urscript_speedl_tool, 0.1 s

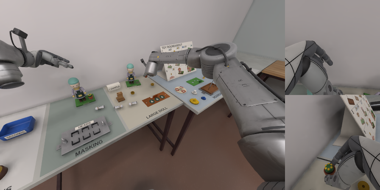R 35 392 764, -47 71 53, 75 0 67, 12, tips 15 31 134, 16 71 135, 7 47 70, -11 45 62. L -385 191 501, 61 57 55, 67 0 -74, 44, tips 12 -10 134, 16 -92 135, 7 -47 80, -11 -43 71. Base. Camera 463, 0 63 78, 100 0 0

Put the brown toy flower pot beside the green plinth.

speedl(in_tool([-0.032, -0.127, -0.024, 0.37, 0.03, -0.36]), a=5) # right
rq_move(255) # right
set_thumb([0.000, 0.000, 0.000]) # right
set_index([0.000, 0.000, 0.000]) # right
set_middle([0.001, 0.010, -0.009]) # right
set_ring([0.000, 0.000, 0.000]) # right
speedl(in_tool([0.001, 0.003, -0.002, 0.00, 0.00, 0.00]), a=5) # left
rq_move(146) # left
set_thumb([0.000, 0.000, 0.000]) # left
set_index([0.000, 0.000, 0.000]) # left
set_middle([0.000, 0.000, 0.000]) # left
set_ring([0.000, 0.000, 0.000]) # left
set_base([0.000, 0.000, 0.00])
